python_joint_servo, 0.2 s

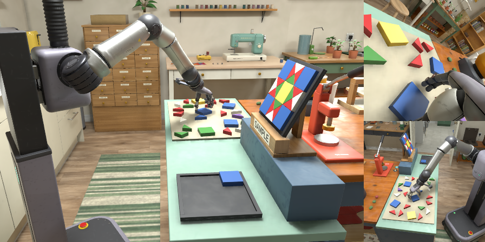R joints 124 1 10 83 -63 -10 59, 620 -109 839, 0 0 -100, 100 3 0, 71, tips 13 -3 105, 20 81 106, 6 80 106, -8 34 55. Torso joints 701. Base. Camera -220 -1110 1269, 54 76 -36, 81 -58 0
arm.servo_j([2.169, 0.025, 0.170, 1.448, -1.104, -0.179, 1.033])
arm.gripper.move(0.071)
arm.move_thumb(0.013, -0.003, 0.105)
arm.move_index(0.020, 0.081, 0.106)
arm.move_middle(0.006, 0.080, 0.106)
arm.move_ring(-0.008, 0.034, 0.055)
torso.move(0.701)
base.move(0.000, 0.000, 0.000)

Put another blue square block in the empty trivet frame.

arm.servo_j([2.137, 0.006, 0.150, 1.426, -1.103, -0.157, 1.048])
arm.gripper.move(0.062)
arm.move_thumb(0.013, 0.002, 0.105)
arm.move_index(0.020, 0.077, 0.106)
arm.move_middle(0.006, 0.076, 0.106)
